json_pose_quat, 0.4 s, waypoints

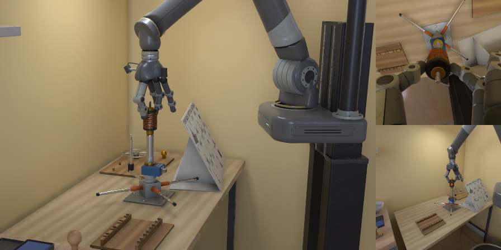R 531 -97 314, 0 0 -100, -58 -81 0, 42, tips 0 -34 176, 30 102 174, 0 31 178, -30 98 175. Base. Camera 543 1617 656, -8 -97 -22, -100 8 2
{"arm": {"position": [0.531, -0.097, 0.314], "rotation": [0.001, 0.952, -0.307, -0.001], "gripper": 0.042, "thumb": [0.000, -0.034, 0.176], "index": [0.030, 0.102, 0.174], "middle": [0.000, 0.031, 0.178], "ring": [-0.030, 0.098, 0.175]}, "base": [0.000, 0.000, 0.000]}

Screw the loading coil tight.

{"arm": {"position": [0.530, -0.096, 0.314], "rotation": [0.001, 0.728, -0.686, 0.001], "gripper": 0.027, "thumb": [0.000, -0.025, 0.173], "index": [0.030, 0.109, 0.170], "middle": [0.000, 0.017, 0.174], "ring": [-0.030, 0.098, 0.176]}, "base": [0.000, 0.000, 0.001]}
